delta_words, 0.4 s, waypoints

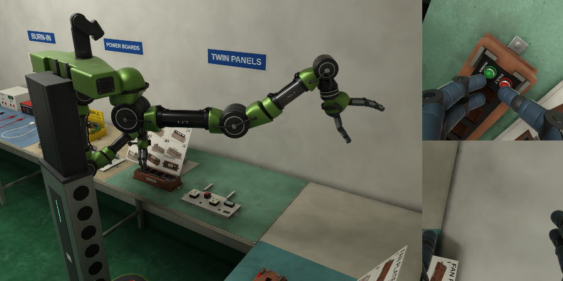R 498 464 1159, 81 58 -11, 58 -81 -8, 126, tips 0 -75 146, 12 73 146, -12 74 147. L -388 932 1808, -1 98 -20, 8 20 98, 13, tips 0 15 144, 12 -16 147, -12 -15 146. Base. Camera 1831, -1 41 91, 100 2 0

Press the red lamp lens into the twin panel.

R right 1 away 1i500500500m500500500 L left 1 down 1 near 2 tipaway 0 open 2t500503503i500500500m500500500 B500500500
